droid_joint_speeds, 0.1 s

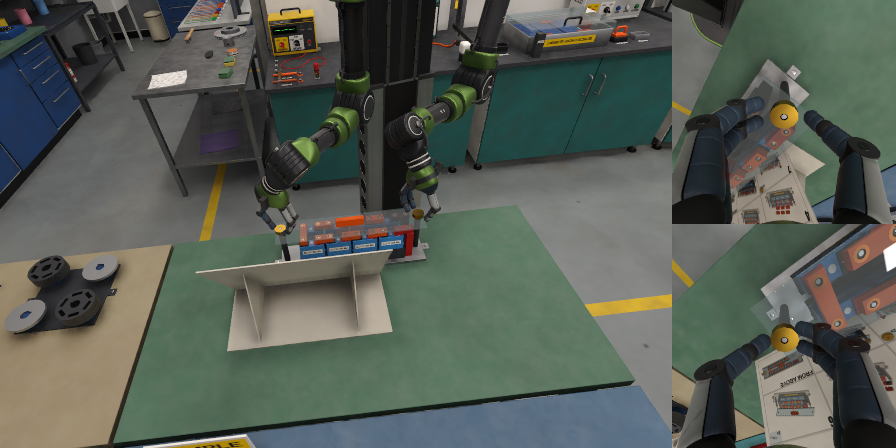R joints 45 -7 106 -40 -94 -99, 274 -515 150, 0 0 -100, 65 76 0, 27, tips 0 -23 144, 12 20 147, -12 21 146. L joints -61 8 89 -39 -90 -101, 359 -133 150, -1 0 -100, 93 36 -1, 44, tips 0 31 145, 12 -29 146, -12 -30 146. Torso joints 813. Base. Camera 1054 -543 859, -71 17 -69, 30 95 -7

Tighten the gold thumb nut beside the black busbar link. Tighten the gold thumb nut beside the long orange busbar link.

[0.04, 0.04, 0.28, -0.01, -0.22, -0.23, 0.67, 0.000, -0.096, 0.010, 0.000, 0.119, -0.001, 0.000, 0.084, -0.002, 0.02, -0.04, 0.38, -0.01, -0.25, -0.22, 0.60, 0.000, 0.000, 0.000, 0.000, 0.000, 0.000, 0.000, 0.000, 0.000, 0.000, 0.000, 0.000, 0.00]
